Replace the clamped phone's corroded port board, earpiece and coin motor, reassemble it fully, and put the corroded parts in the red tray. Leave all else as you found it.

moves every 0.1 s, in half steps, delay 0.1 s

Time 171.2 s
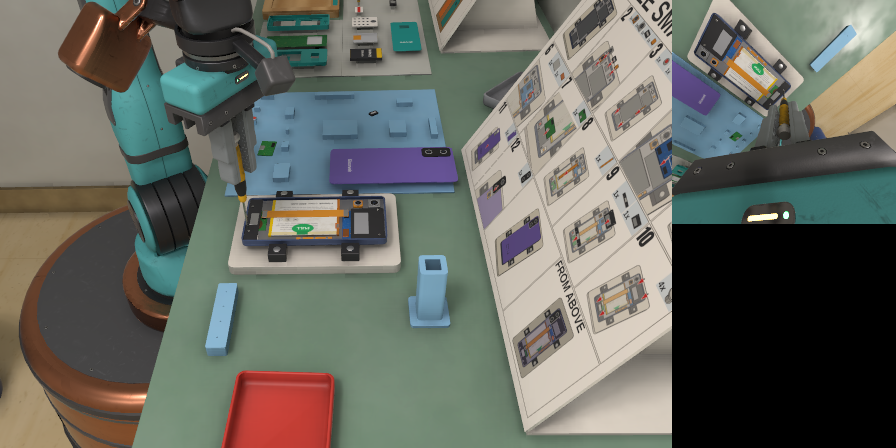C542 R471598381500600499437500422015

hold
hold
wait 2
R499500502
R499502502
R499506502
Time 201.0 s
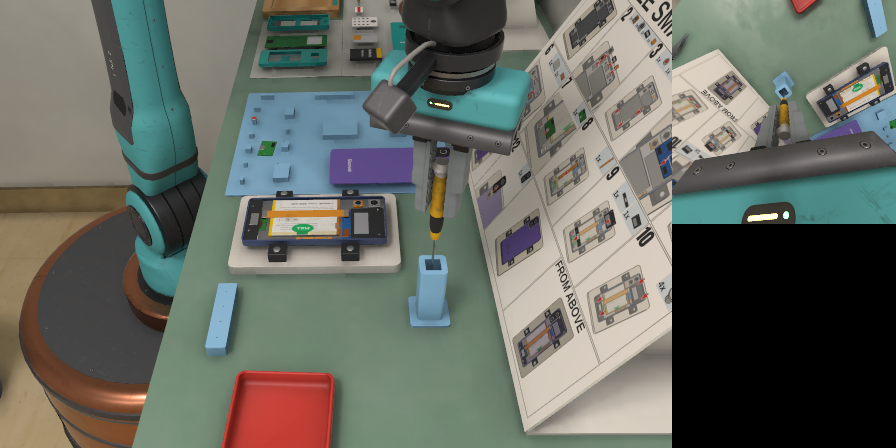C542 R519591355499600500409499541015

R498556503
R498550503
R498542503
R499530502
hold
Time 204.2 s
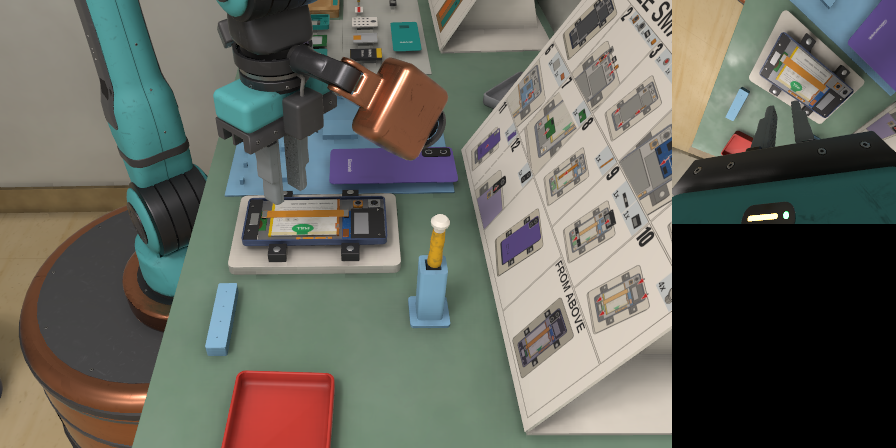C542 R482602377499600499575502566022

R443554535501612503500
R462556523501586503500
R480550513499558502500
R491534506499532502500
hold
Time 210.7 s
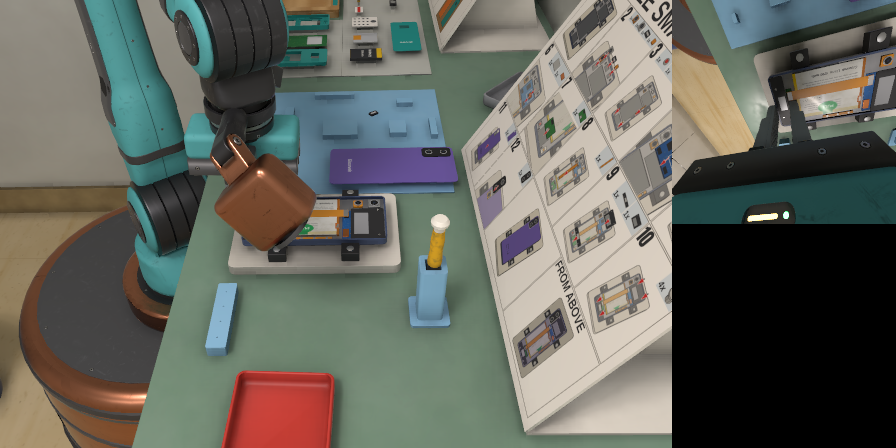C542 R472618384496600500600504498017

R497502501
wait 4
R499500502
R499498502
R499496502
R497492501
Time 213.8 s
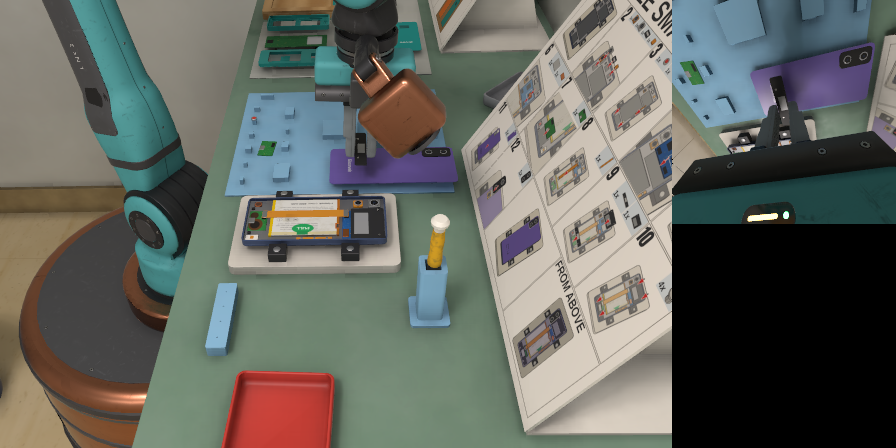C542 R506615414495600499600505498015

R609500604
R598506592
R581516577
R554528553
R529536530
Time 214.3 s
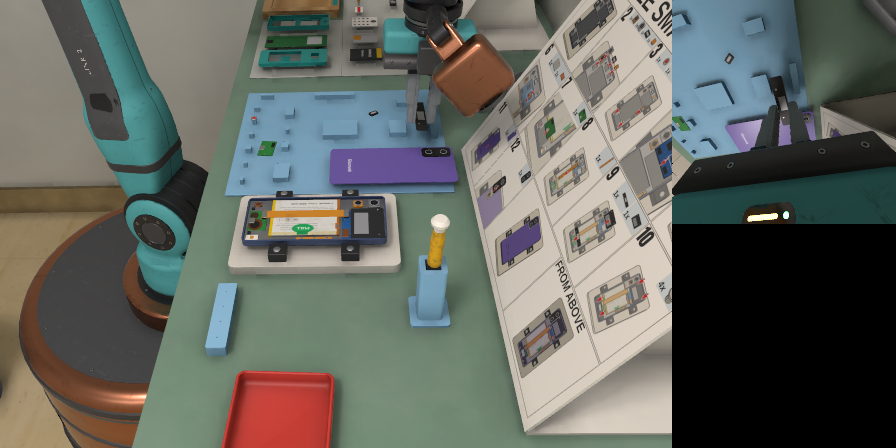C542 R526616433496600499600504498015

R510532514
R502522504
R500512500
R500508500
hold
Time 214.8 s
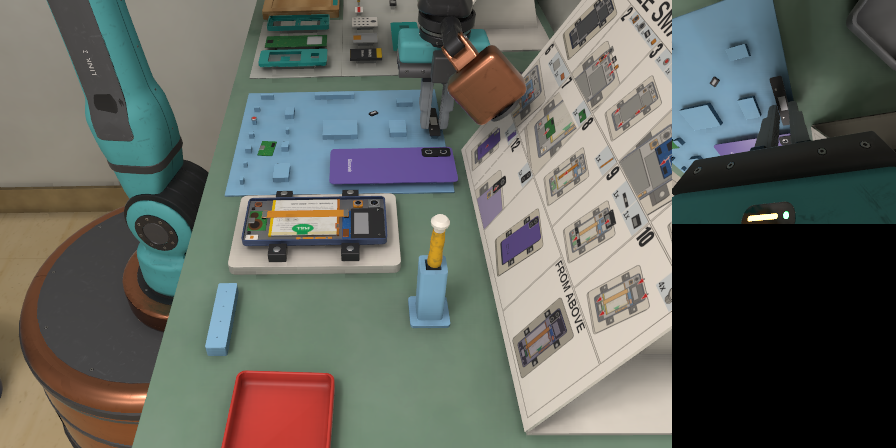C542 R530621437496600500600504498015

hold
R497500501
R497498501498500499506
hold
hold
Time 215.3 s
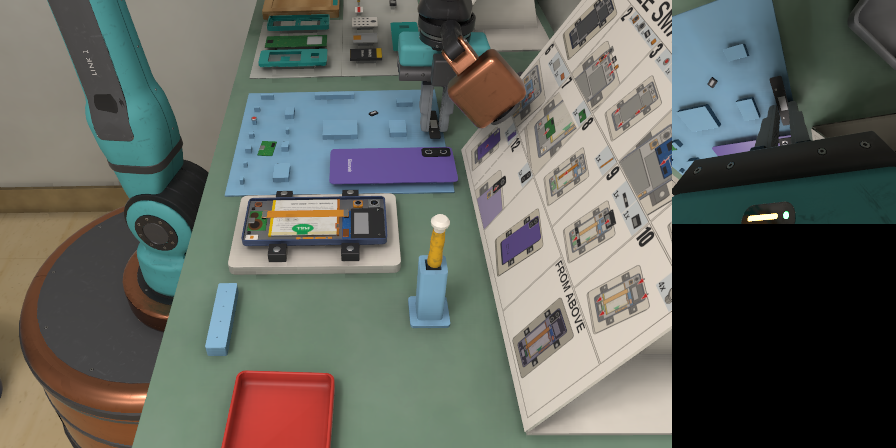C542 R530622437496600500600504498020

hold
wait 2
R497484501
R498470499500498500500
R490450494503486499500
R477442483503470499496
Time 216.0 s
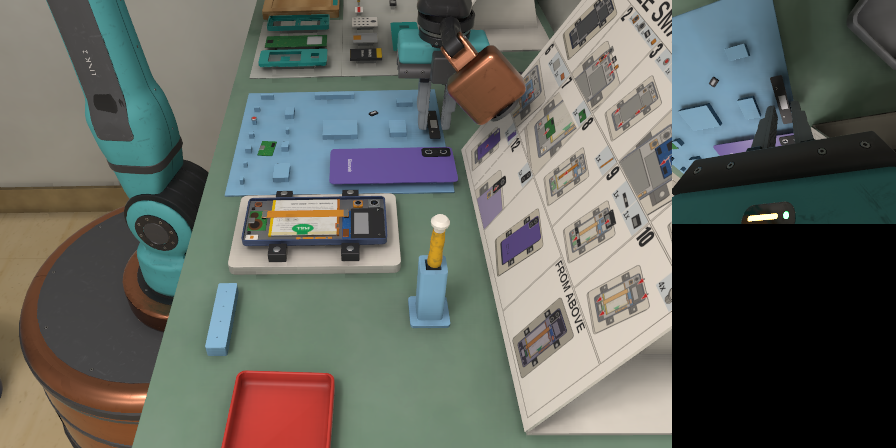C542 R530620437497600500600503498021

R452450463503450499500
R428466441503436499500
R409482424504428500500
R398492415504422500500
R394496412504420500500
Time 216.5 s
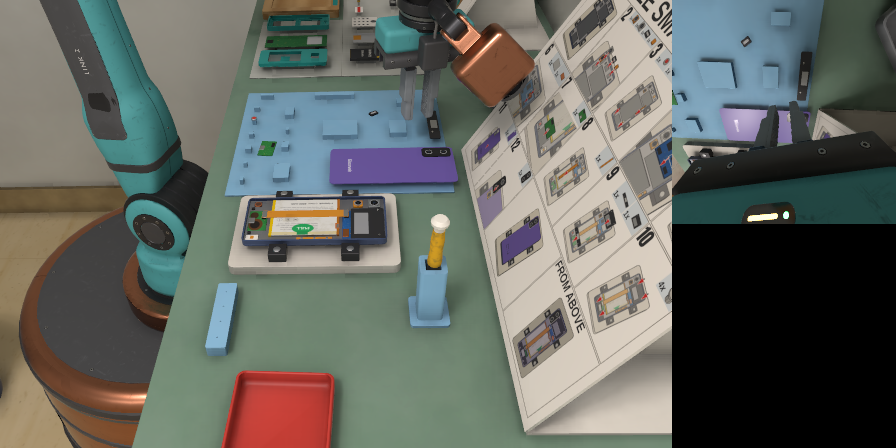C542 R521613429497600501596503528017

R391498410504418500500
R391498410503418502500
R390498408503418502500
R390498408503418502500
R389498409502418504500
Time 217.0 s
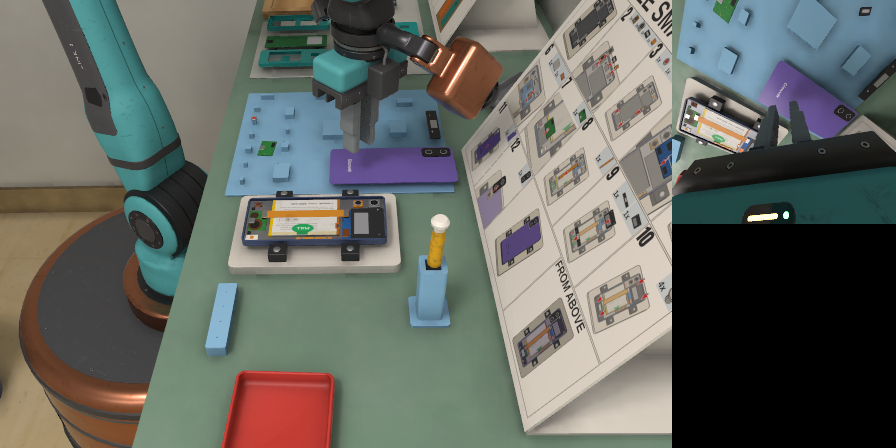C542 R501612412496600502568501574017

R393500411502420504500
R398500417501424506500
R410500425501432506500
R422502437500442504500
R443508452500458504500
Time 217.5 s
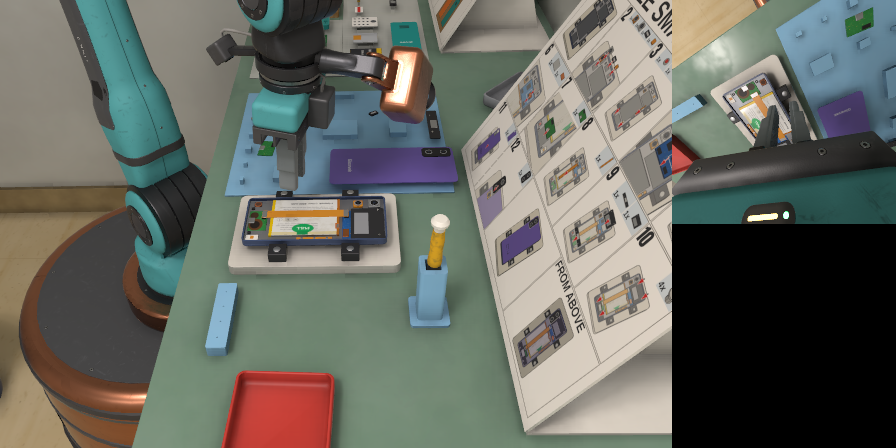C542 R482612395493600502522500598017

R461516468499474502500
R477514483499486502500
hold
hold
hold
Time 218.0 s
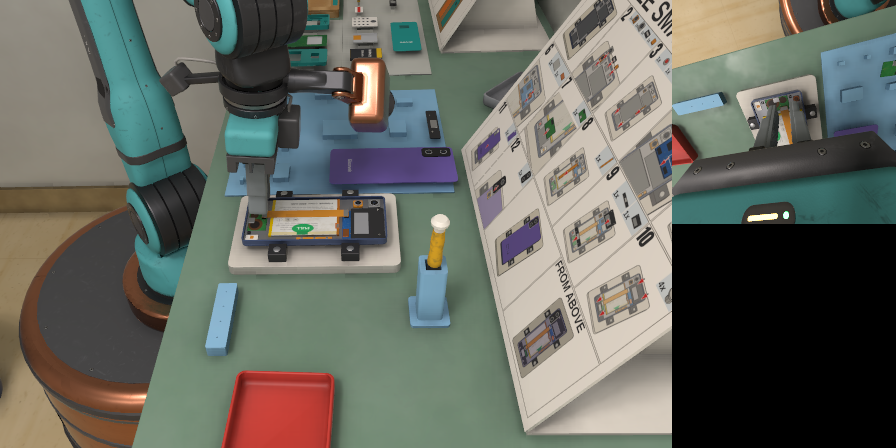C542 R474615388492600500502500600017

hold
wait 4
R500508500
R500518500
R498522499
R497520501
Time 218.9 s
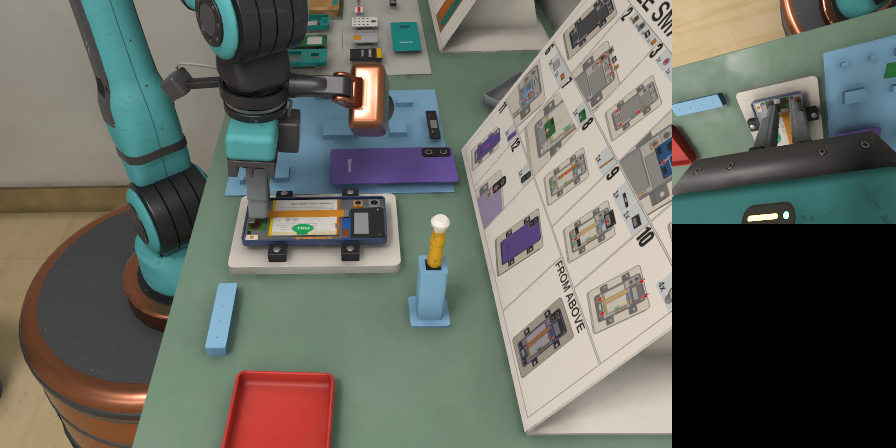C542 R474616388492600500502500600017

R497512501
hold
hold
hold
R500500500500500500493
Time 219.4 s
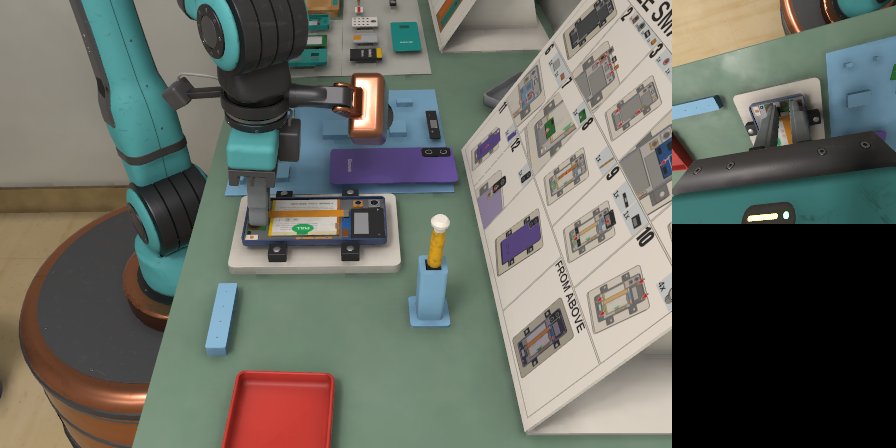C542 R474619388492600500502500600017

hold
R499500502500500500497
hold
R499498502500500500497
R499494502
R499492502
R499488502
R499482502
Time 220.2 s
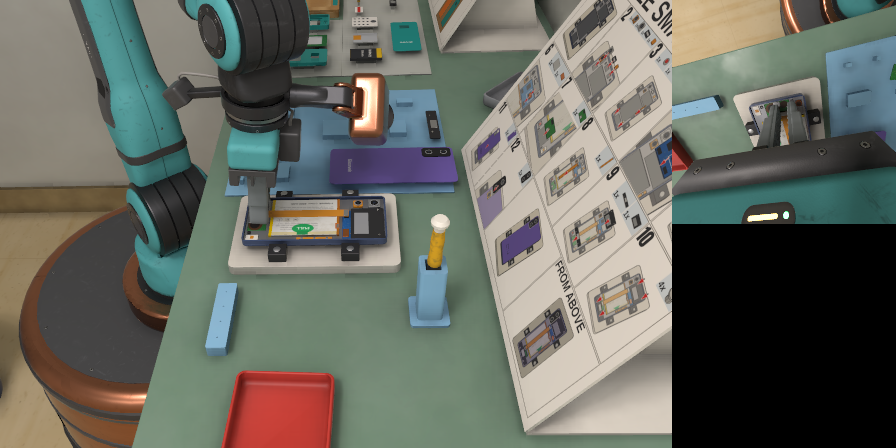C542 R474618388491600500502500600011

R497476501
R497476501
R497482501
hold
hold
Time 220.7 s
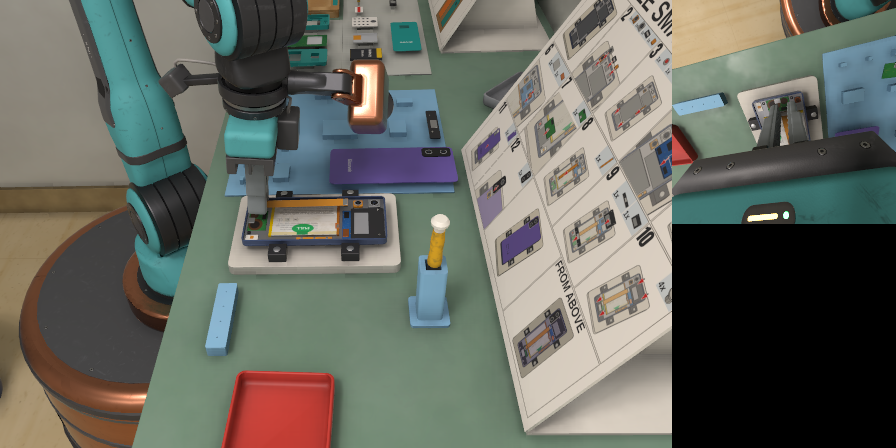C542 R474615388491600500502500600011

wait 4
R502498515
R505498534
R509498560
R512498583
R516498607
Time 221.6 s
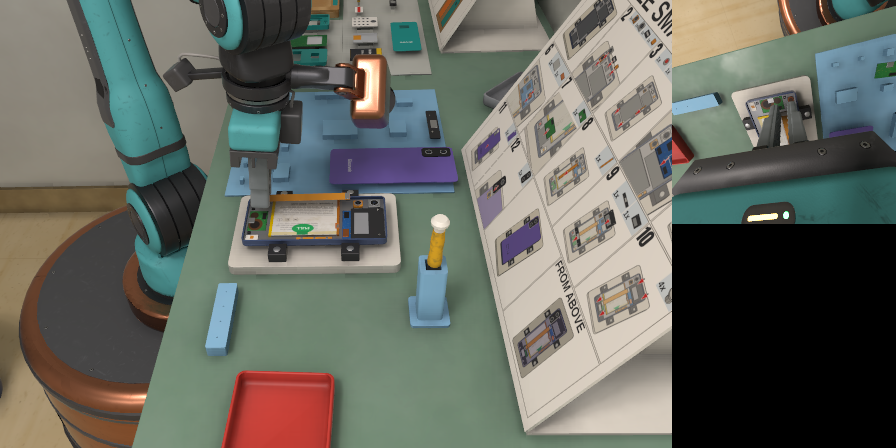C542 R475614392491600500502500600011

R518498625
R522498639
R522500646
R522500649
R521502643
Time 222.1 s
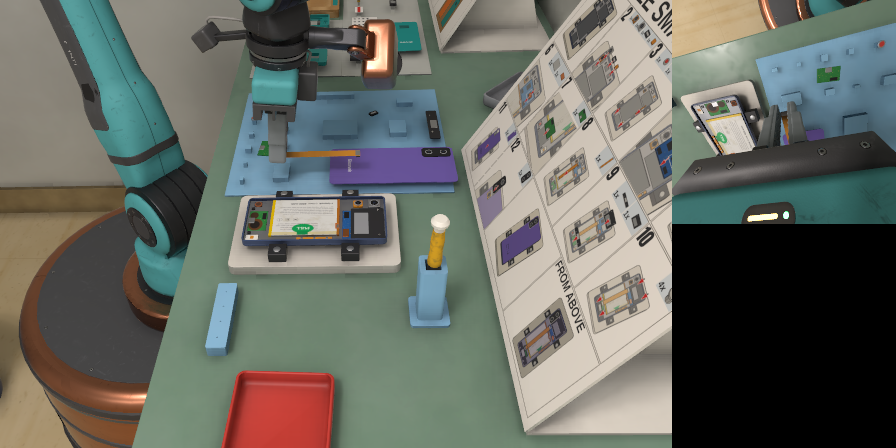C542 R479614415491600499502501600011

R519508628
R516520607503500499500
R510530570
R506538539
R502534515
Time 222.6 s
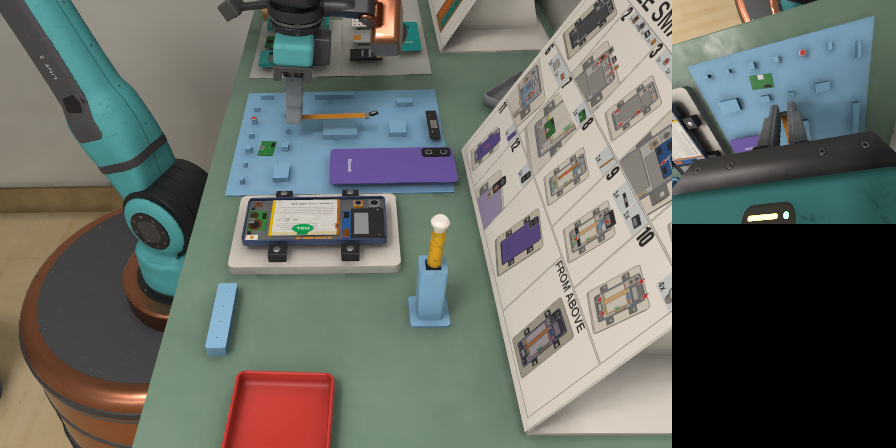C542 R482617438491600499502501600011

R501522506
R501514503
R499508502
hold
hold
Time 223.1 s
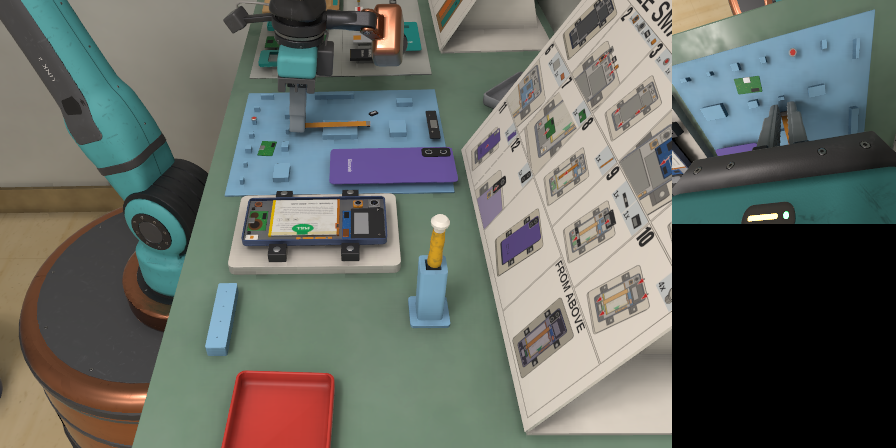C542 R483622440491600500502500600011

hold
R500500500500498500507
hold
hold
R500498500500500500500
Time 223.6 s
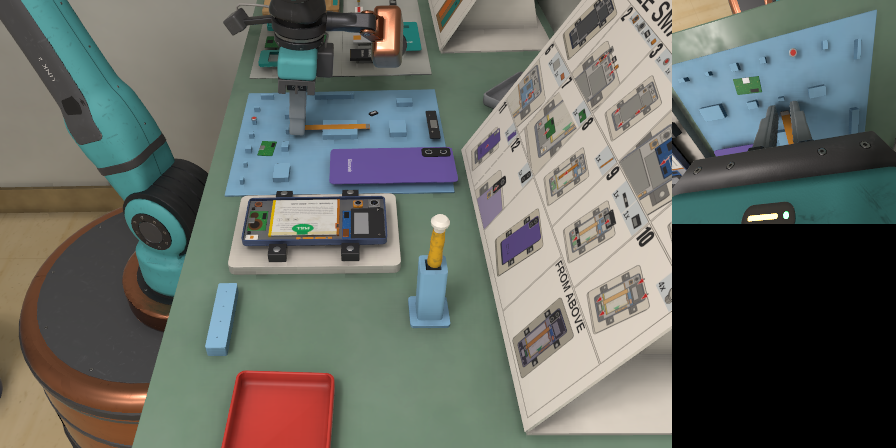C542 R483622440491600500501500600018

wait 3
R497484501
R498470499500498500500
R502450489501482498500
R509440475499462497526
R522448446500440496500
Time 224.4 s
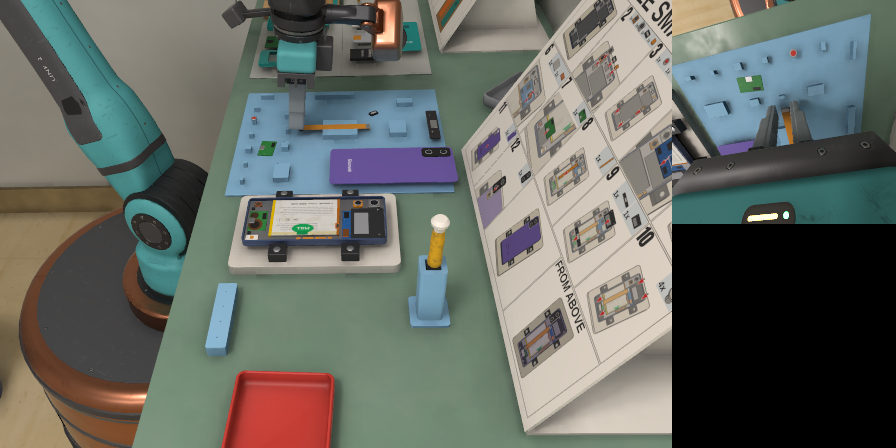C542 R482619440491600500500500600018

R532466419500424496500
R542484396500416496500
R545494387500412496500
R546496382500410496500
R546498382500410496500
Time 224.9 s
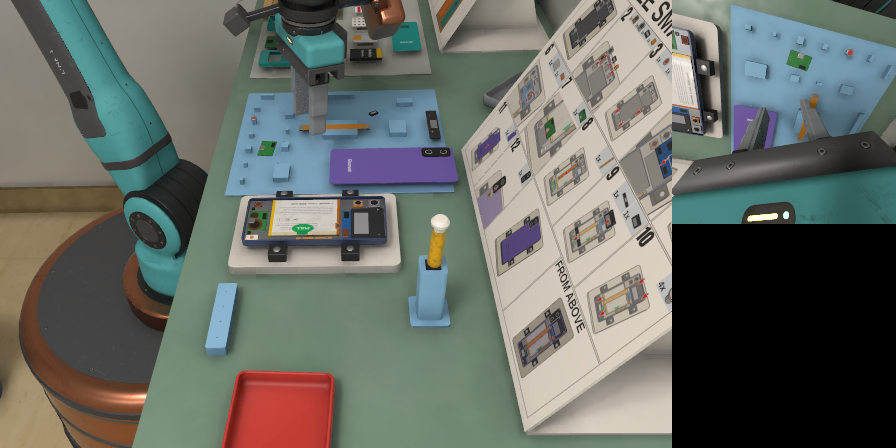C542 R489612425495600498454500589044

R547500381500410496500
R547500381500410496500
R547500381502412497500
R545500384502414497500
R539500392504420498500
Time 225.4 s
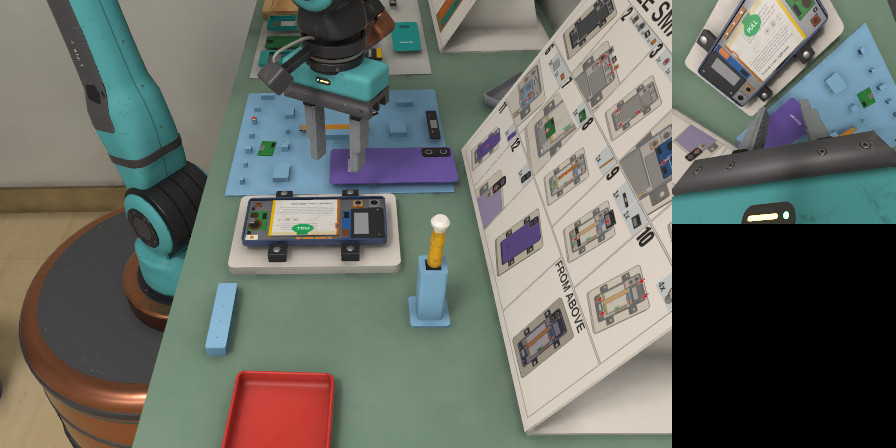C542 R498612403500600498412501548044

R535500406501430498500
R526506429501448498500
R518512452500466500500
R510512473
hold
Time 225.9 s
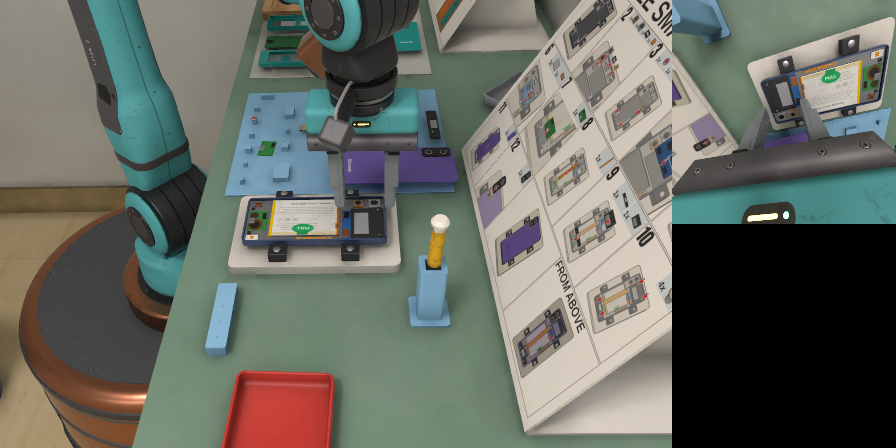C542 R505613385502600500400502506044

R499502497
hold
hold
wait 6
R499510502
R501520503
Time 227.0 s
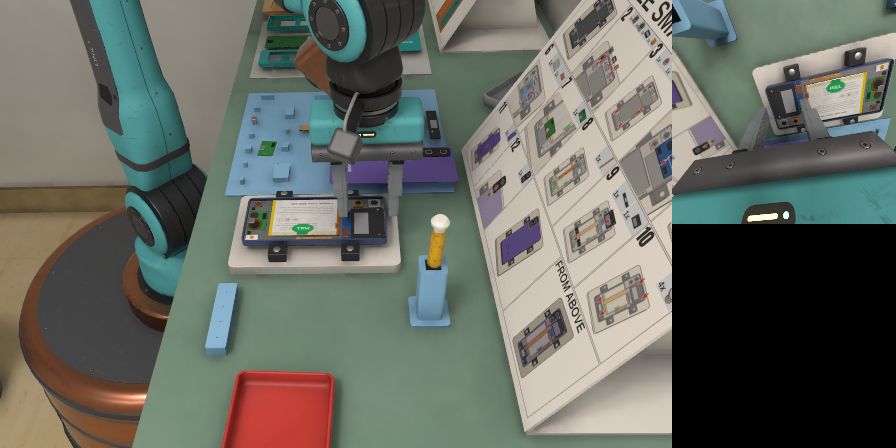C542 R505614384501600500400501503044

R502524501
R500520500
R500512500
hold
hold
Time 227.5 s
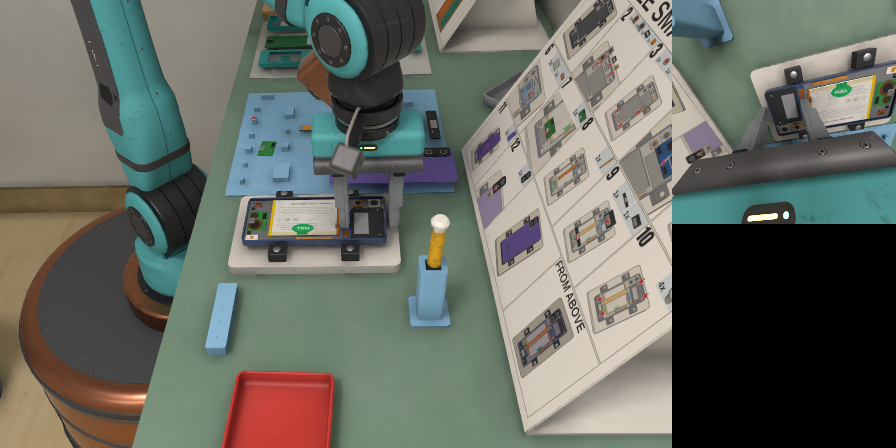C542 R505618384501600500400501503044

hold
hold
R499498502500498500493
hold
R499498502
hold
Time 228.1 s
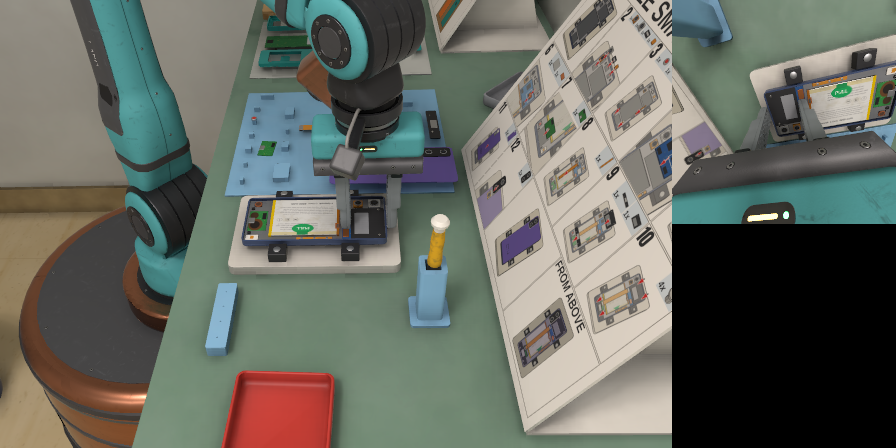C542 R505619384501600500400501502040

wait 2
R499498502500500500500
R499498502501500503500
R499496502499500506500
R499496502499500509500
hold
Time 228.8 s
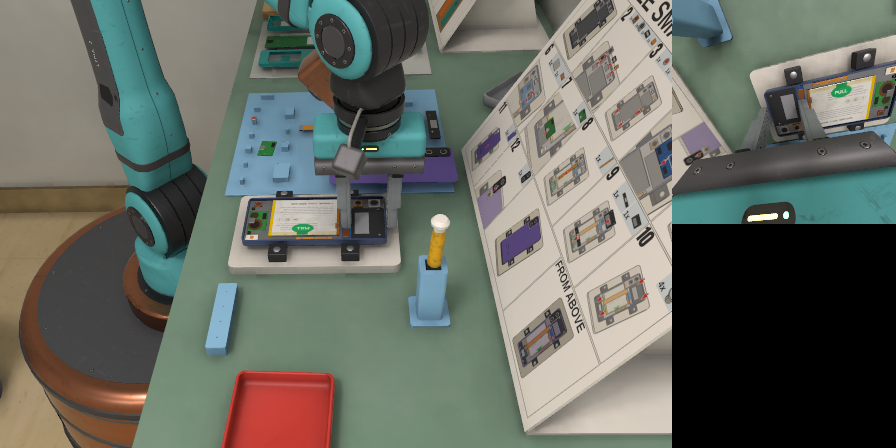C542 R505619384499600500400499502040

R499498502500500504500
R499498502
hold
R499498502500500500504
hold
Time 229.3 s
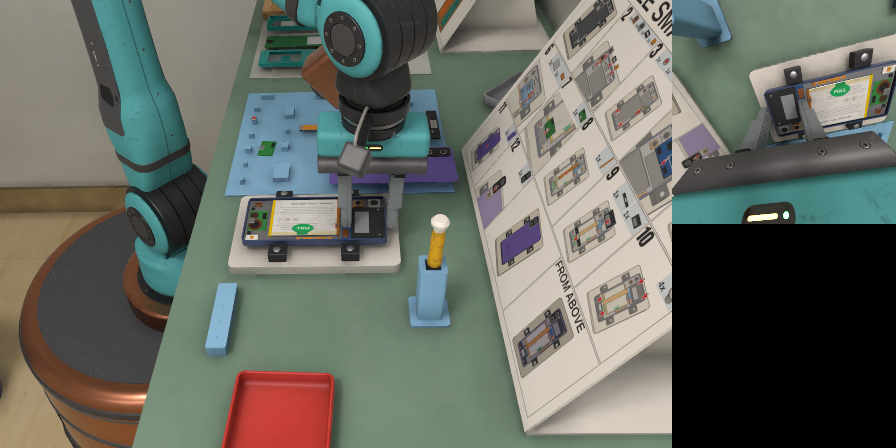C542 R505618384497600500400497502040

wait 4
R499496502
R499492502
R497488501500500496500
R496488502500500488500
R494490501499500483500
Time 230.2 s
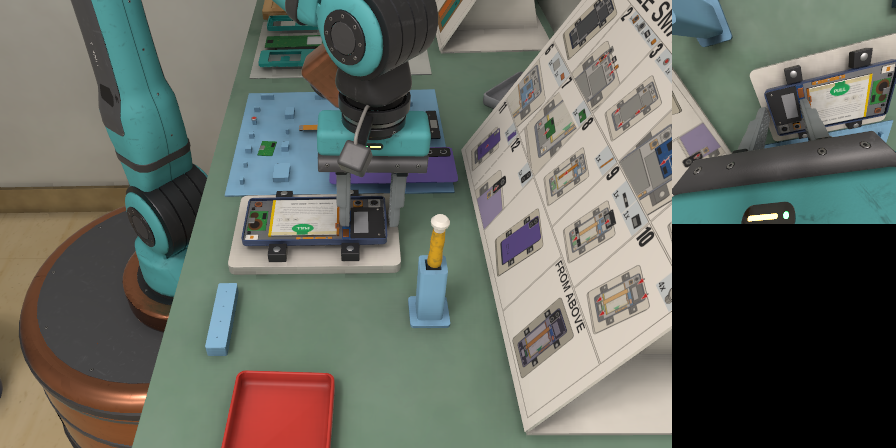C542 R505618384497600500400497502044

hold
hold
hold
hold
hold
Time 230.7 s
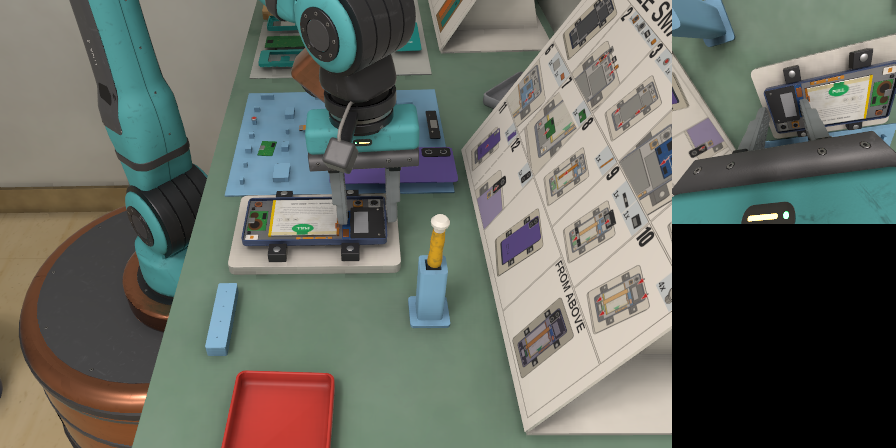C542 R505617384504600500400504502044

R499498502500500500497
hold
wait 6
R499500502
R499502502
R497506501
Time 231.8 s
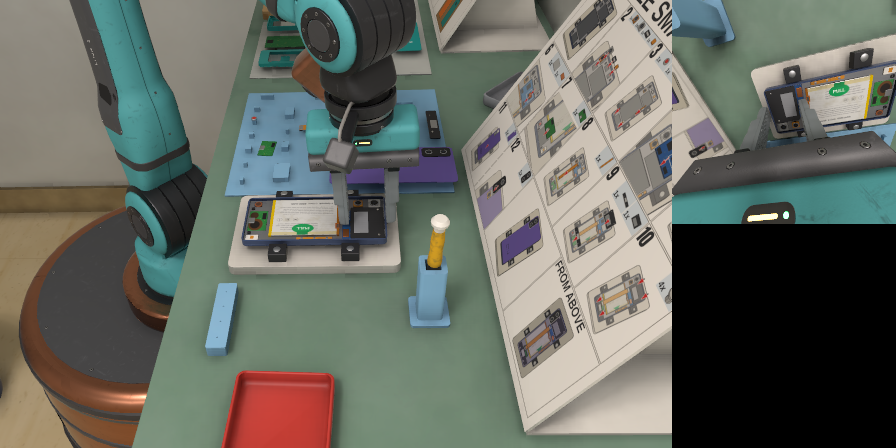C542 R505617384504600500400504502041

R497508501
hold
hold
hold
R499500502500500500496
hold
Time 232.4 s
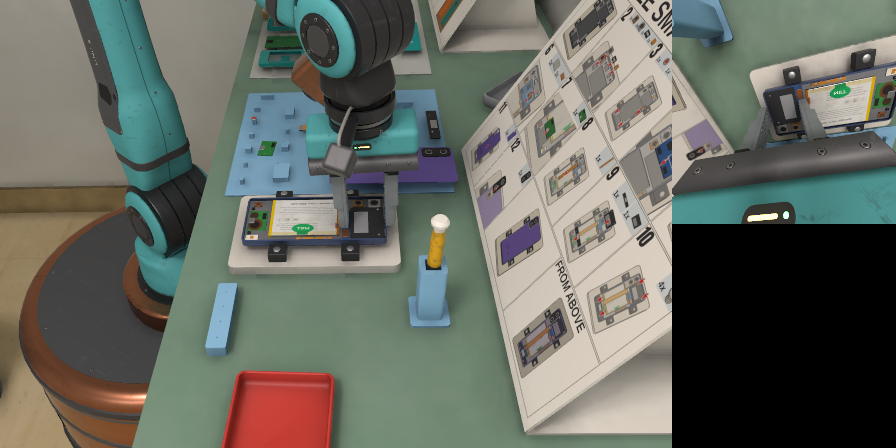C542 R505618384504600500400504502041

hold
R499500502500500500497
hold
R499500502500500500496
R499500502500500500508
hold
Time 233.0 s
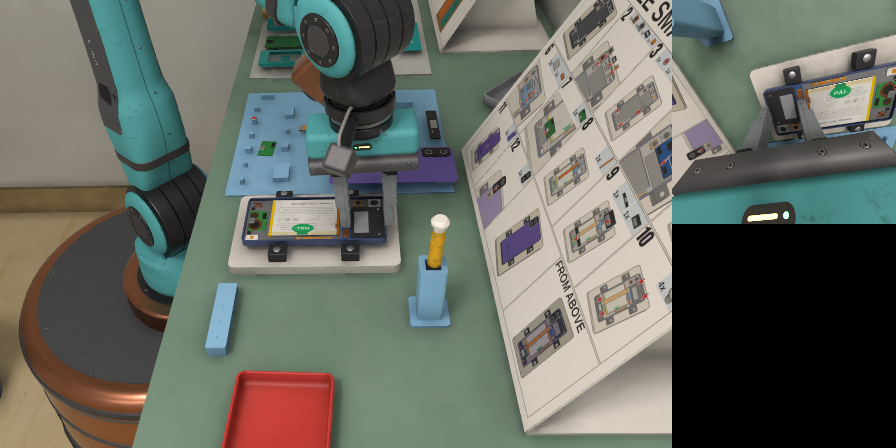C542 R505618384505600500400505502037

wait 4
R497498501
R497496501
R497492501
R499482502
R499474502
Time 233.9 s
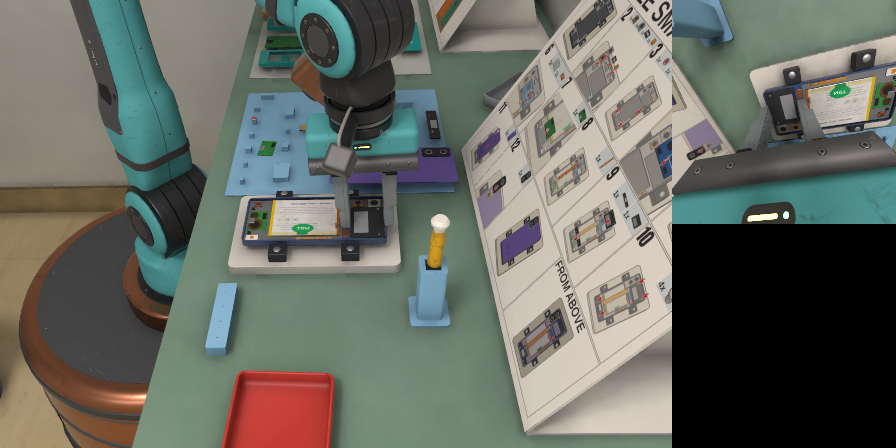C542 R505618384504600500400504502038

R499476502
hold
hold
hold
hold
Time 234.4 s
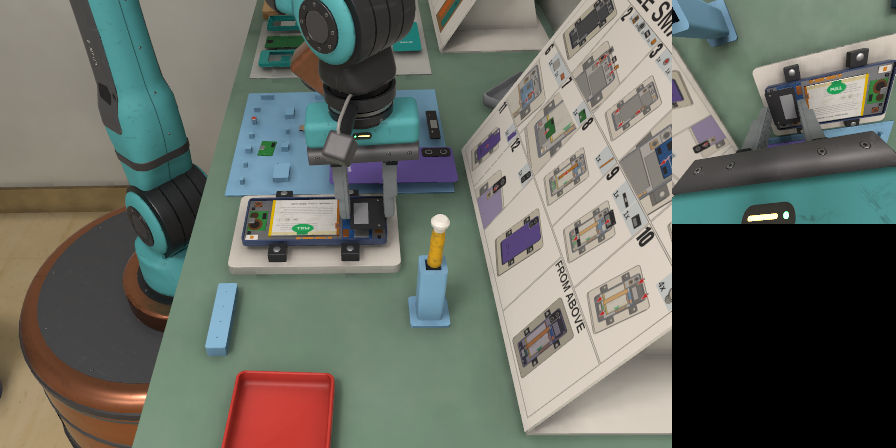C542 R505615384504600500400504502038

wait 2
R502498515
R506498532
R511498554
R515498573
R520498593
R522498611
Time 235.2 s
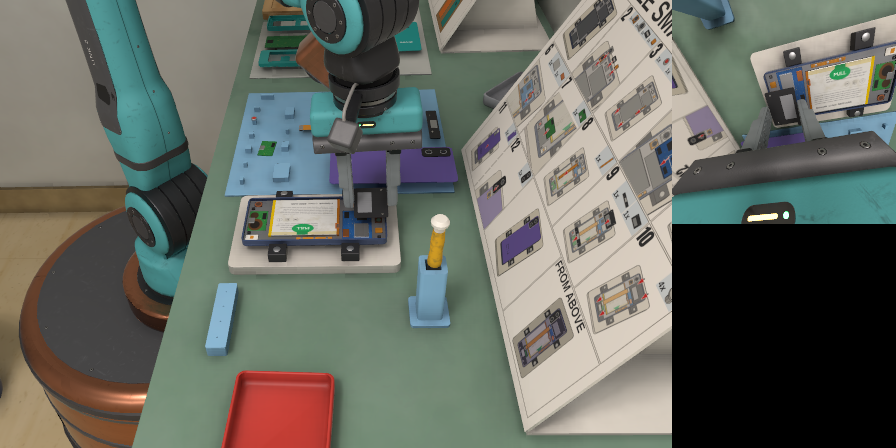C542 R506615390504600500400504503038

R527498626
R529496634502500501500
R530498637
R532498638
R531498635
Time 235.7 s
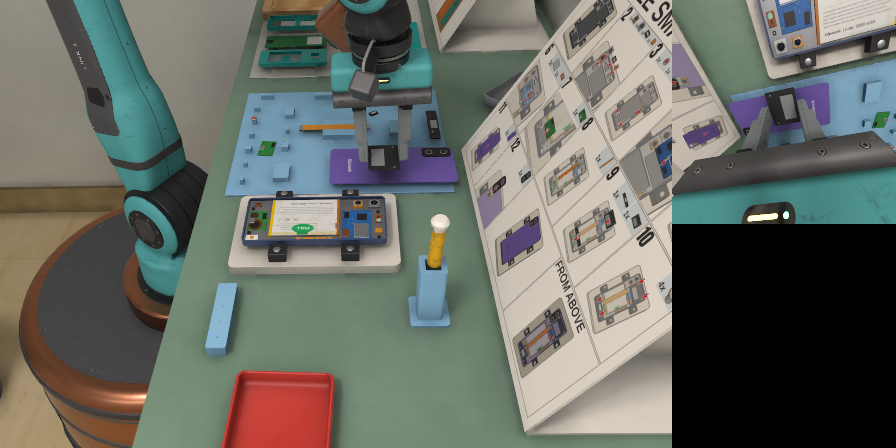C542 R512615413503600499400503503038

R528500629
R524508612
R518520592502498501500
R512532560
R506536532
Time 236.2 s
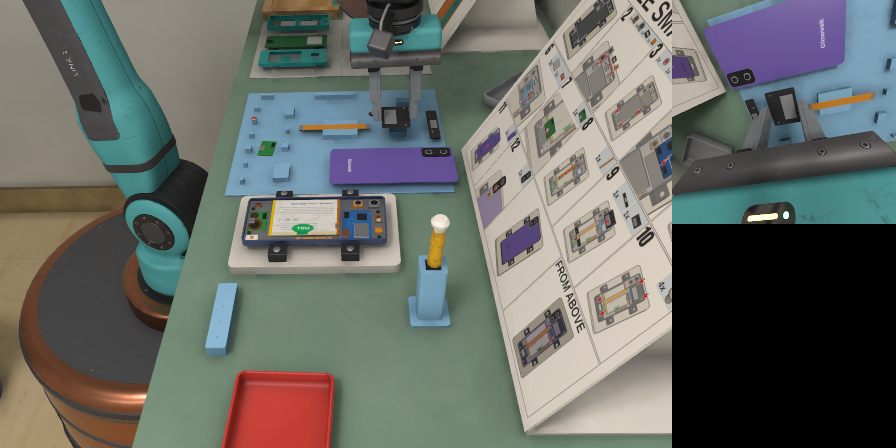C542 R517616436503600499400503503038

R501530513
R500520504
R499512502
R499508502
hold
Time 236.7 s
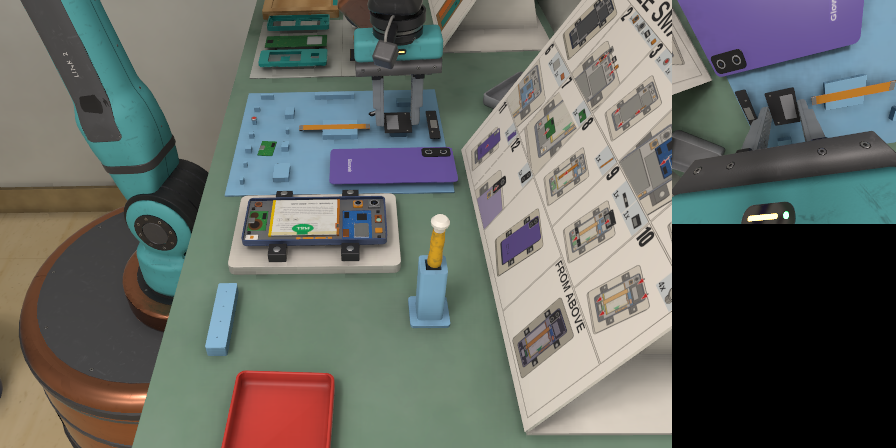C542 R518621440502600500400502502038

hold
hold
R497498501500500500510
R497498501500500500507
hold
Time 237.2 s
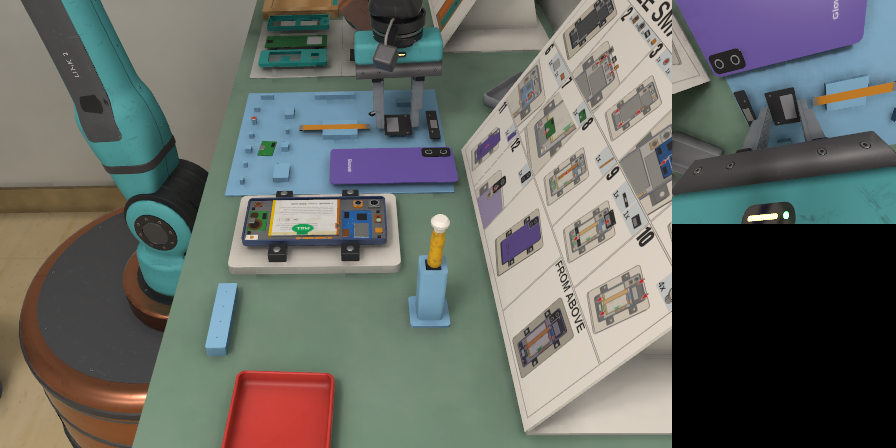C542 R518622440502600500400502502044

hold
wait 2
R500482500
R498466499500504500500
R489446488500520500500
R477440473500540500469
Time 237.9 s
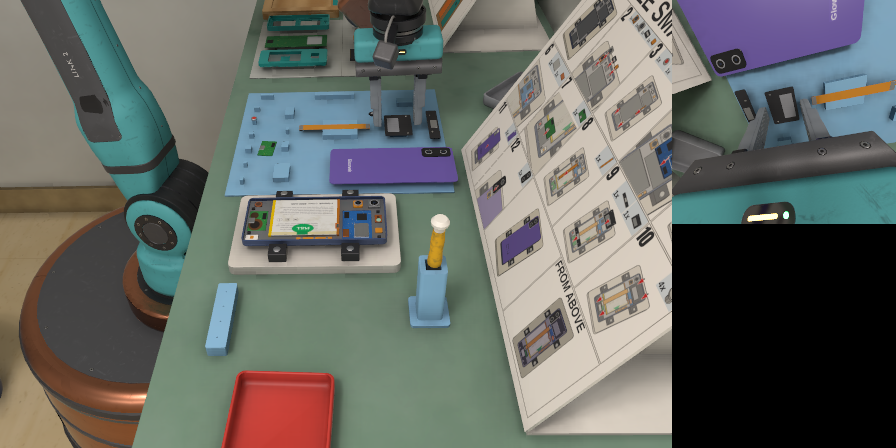C542 R518620440502600500400502502045

R453450447500560500500
R431468421500574500500
R413484401500584500500
R405494391499590502500
R401498386501592503500
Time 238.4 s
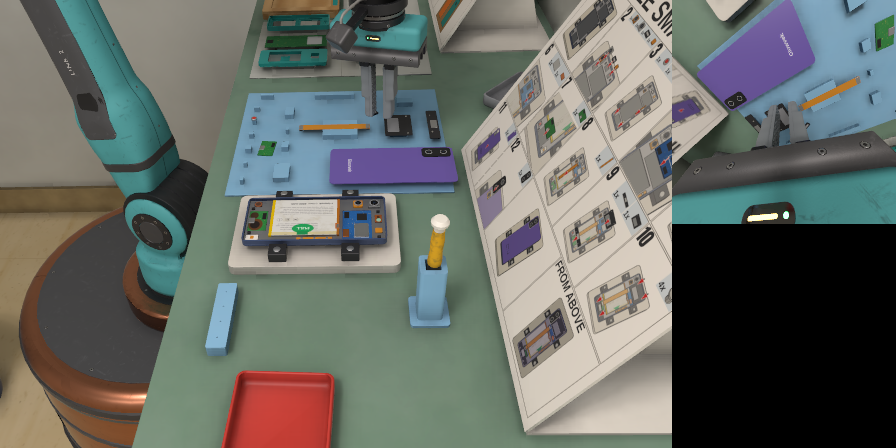C542 R509612429502600500408502538014

R401500383501594503500
R401500383501594503500
R401498383499592502500
R401498386499590502500
R404498390499588502500
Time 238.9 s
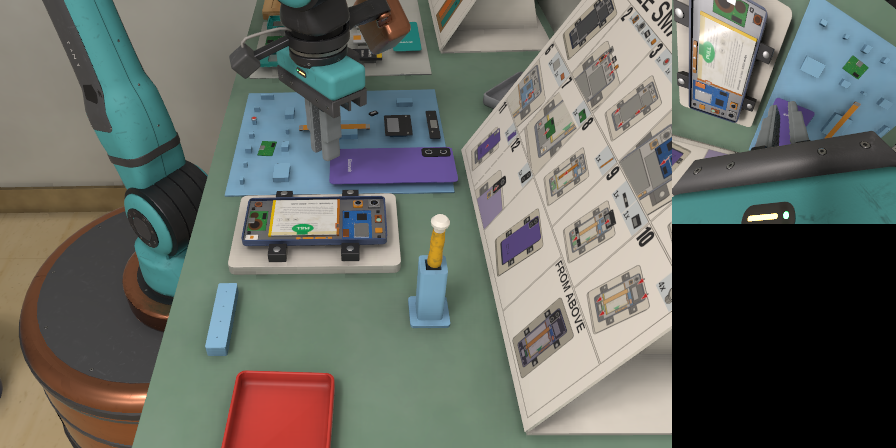C542 R491612407501600501447500585014

R412500400499580502500
R424504414499568502500
R445512437499550502500
R462520459499532502500
R481518478499518502500
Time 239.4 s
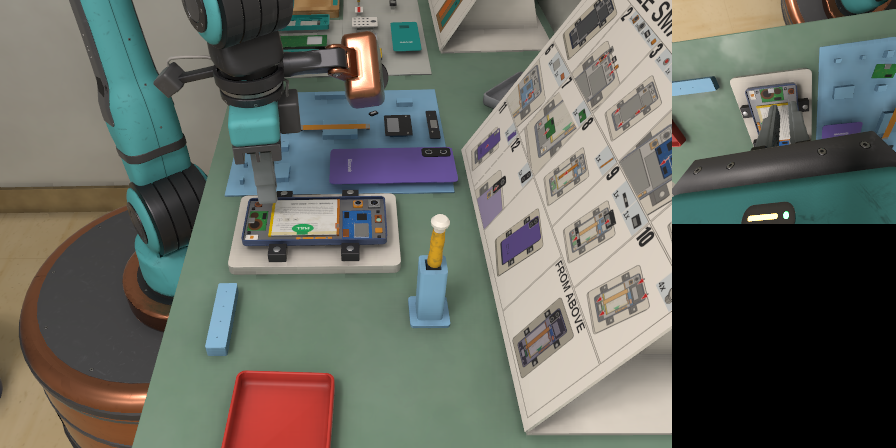C542 R476613389501600501495499600014

R489512491
hold
hold
hold
hold
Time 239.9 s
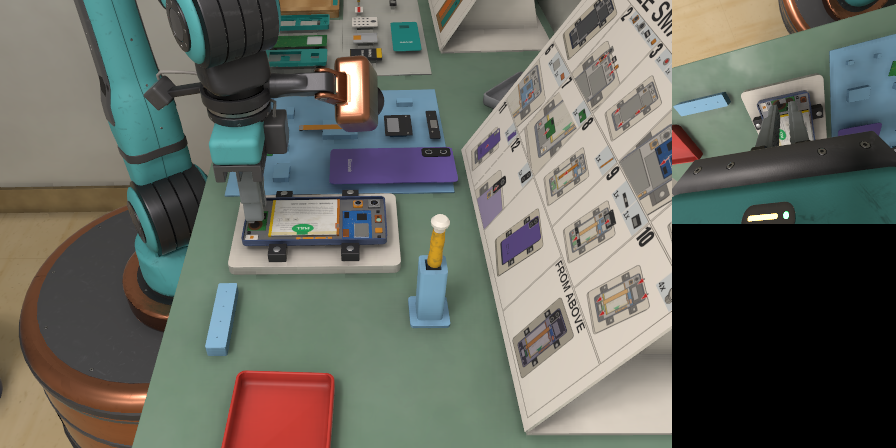C542 R473615386500600500503500600014

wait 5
R499508502
R499516502
R497520501
R498518499
hold
R499506502
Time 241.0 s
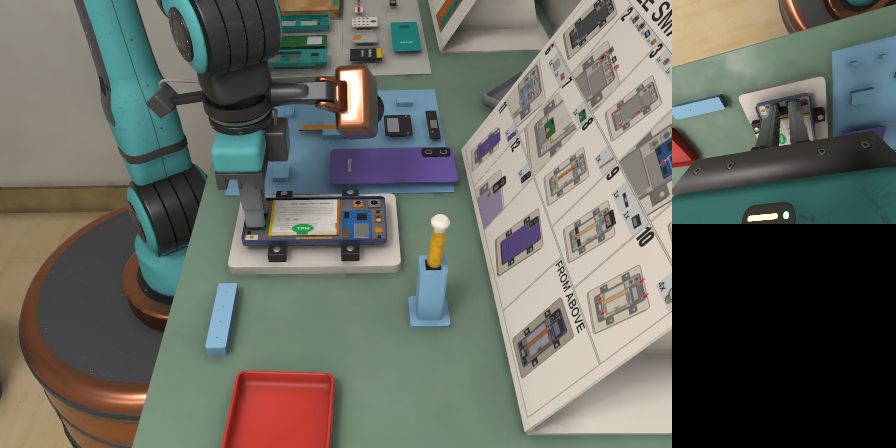C542 R473618386500600500503500600014

hold
R499500502500500500497
hold
hold
R498500499
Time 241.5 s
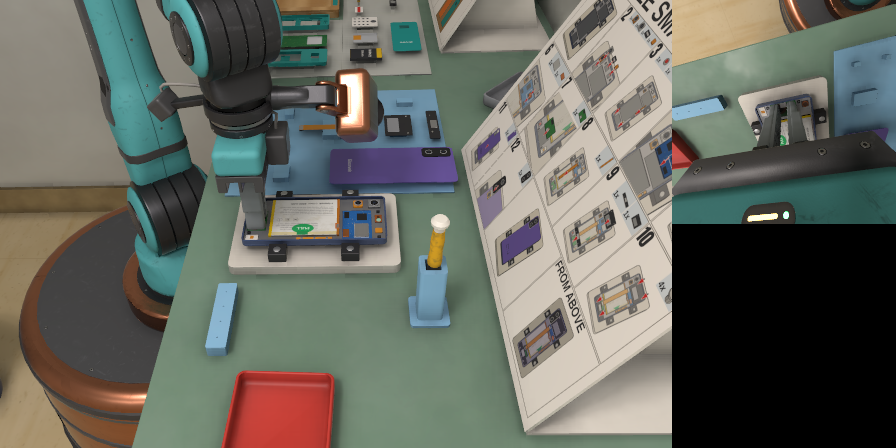C542 R473619386500600500503500600011

R498500496
hold
R498500496
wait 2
R498500496504500500500
R498498496512500500500
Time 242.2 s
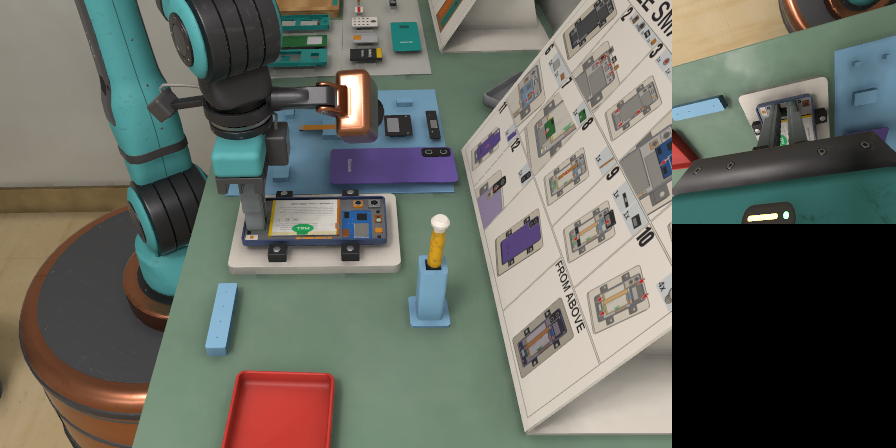C542 R473619386500600501503499600011

R498496496522500499500
R498496496532498499500
hold
R499498497517500499500
hold
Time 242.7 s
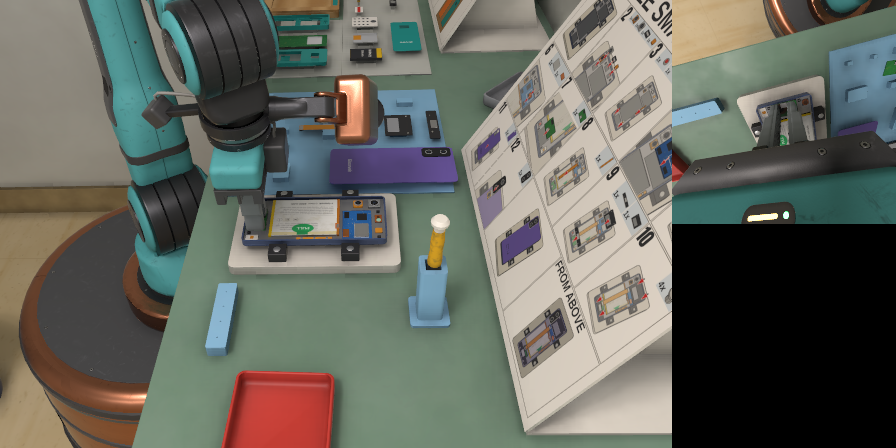C542 R473618386501599515502485599011

hold
R499500497
hold
R499500497500498500500
R499498497514498500500
R498496496529498499500
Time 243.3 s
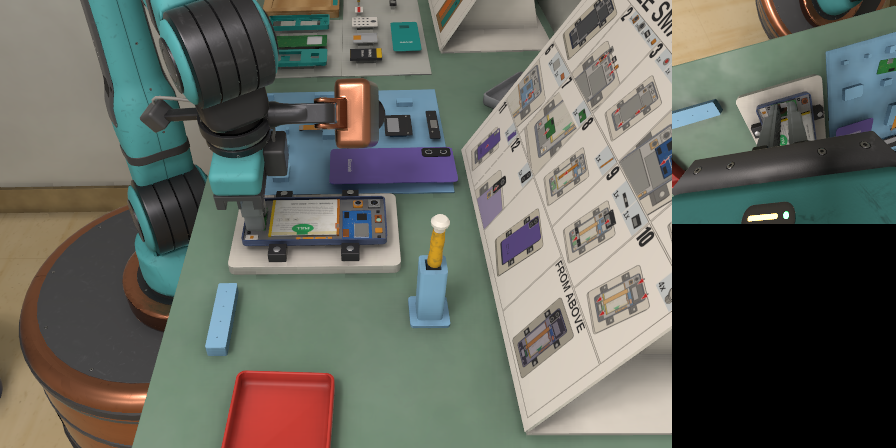C542 R473618386501598518503482598011

R498496496542500498500
R499496494549500498500
R499496494550500499500
R499496494550500499500
R499498494550500499500
